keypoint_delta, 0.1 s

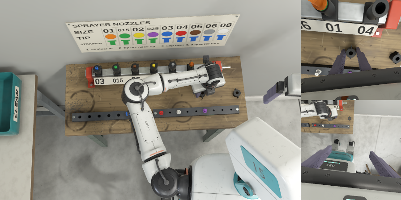R 394 905 230, 0 100 0, 100 0 -6, 128. L 215 1383 386, -1 100 0, 96 1 27, 36. Base. Camera 1399, -1 97 25, 100 1 0

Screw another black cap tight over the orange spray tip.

R500500500 L500500500488499496512499503 B500500500
